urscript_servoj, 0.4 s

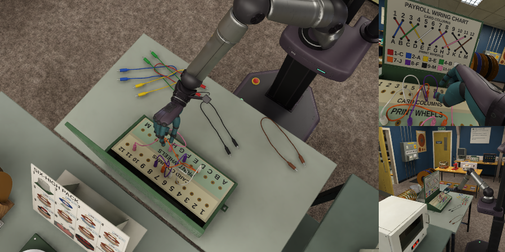R joints 35 60 3 89 -51 -54 49, 685 -202 1005, 62 36 -69, 78 -27 57, 10, tips 15 29 124, 15 65 125, 7 43 74, -10 40 66, -21 39 60. Torso joints 790. Base. Camera 910 75 2192, -25 -20 -95, -61 80 -1
servoj([0.6031, 1.0502, 0.0477, 1.5577, -0.8815, -0.9497, 0.8580])
rq_move(227)
set_thumb([0.015, 0.029, 0.124])
set_index([0.015, 0.065, 0.125])
set_middle([0.007, 0.043, 0.074])
set_ring([-0.010, 0.040, 0.066])
set_little([-0.021, 0.039, 0.060])
set_torso([0.790])
set_base([0.000, 0.000, 0.0000])

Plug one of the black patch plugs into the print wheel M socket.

servoj([0.5442, 0.9747, -0.0952, 1.6902, -1.0722, -1.2212, 0.3095])
set_thumb([0.015, 0.028, 0.124])
